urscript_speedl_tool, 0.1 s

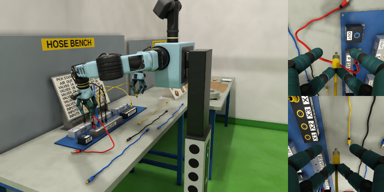R -53 368 1543, -9 98 -17, 87 -1 -49, 40, tips 19 -28 131, 19 29 131, -19 10 132, -19 -9 132. L -294 366 1114, 8 99 14, -87 0 49, 40, tips 19 28 131, 19 -28 131, -19 -9 132, -19 9 132. Base. Camera 574, -1 25 97, 100 2 0

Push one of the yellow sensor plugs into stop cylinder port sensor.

speedl(in_tool([-0.009, 0.006, -0.002, 0.00, 0.00, 0.00]), a=5) # right
rq_move(163) # right
set_thumb([0.000, 0.000, 0.000]) # right
set_index([0.000, 0.000, 0.000]) # right
set_middle([0.000, 0.000, 0.000]) # right
set_ring([0.000, 0.000, 0.000]) # right
speedl(in_tool([0.008, -0.006, -0.001, 0.00, 0.00, 0.00]), a=5) # left
rq_move(162) # left
set_thumb([0.000, 0.000, 0.000]) # left
set_index([0.000, 0.000, 0.000]) # left
set_middle([0.000, 0.000, 0.000]) # left
set_ring([0.000, 0.000, 0.000]) # left
set_base([-0.002, 0.005, 0.00])
